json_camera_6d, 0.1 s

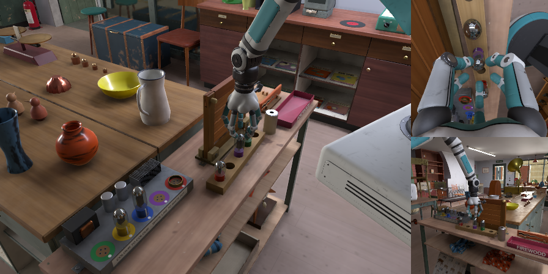R 118 -24 1081, 0 82 57, -4 57 -82, 47, tips 0 -31 147, 30 -9 147, 19 26 147, -18 25 147, -30 -9 147. Base. Camera 746, 0 -82 -58
{"arm": {"position": [0.118, -0.024, 1.081], "rotation": [0.999, 0.023, -0.031, -0.038, 0.574, -0.818], "gripper": 0.047, "thumb": [0.000, -0.031, 0.147], "index": [0.030, -0.009, 0.147], "middle": [0.019, 0.026, 0.147], "ring": [-0.018, 0.025, 0.147], "little": [-0.030, -0.009, 0.147]}, "base": [0.000, 0.000, 0.000]}

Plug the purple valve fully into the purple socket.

{"arm": {"position": [0.118, -0.025, 1.087], "rotation": [1.000, 0.018, -0.025, -0.030, 0.580, -0.814], "gripper": 0.047, "thumb": [0.000, -0.031, 0.146], "index": [0.031, -0.009, 0.146], "middle": [0.019, 0.026, 0.146], "ring": [-0.019, 0.026, 0.147], "little": [-0.030, -0.009, 0.147]}, "base": [0.000, 0.000, 0.000]}
